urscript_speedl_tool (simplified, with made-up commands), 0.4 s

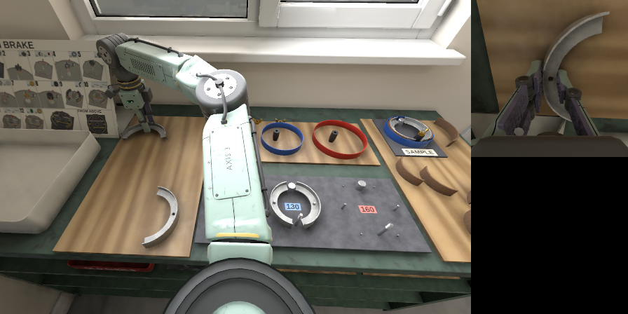R -308 456 561, 0 100 0, 3 0 -100, 19. Base. Camera 489, 0 74 67, 100 0 0

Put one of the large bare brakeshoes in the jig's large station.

speedl(in_tool([0.019, 0.011, -0.162, 0.02, 0.00, -0.04]), a=5)
rq_move(255)
set_base([0.000, 0.000, 0.000])
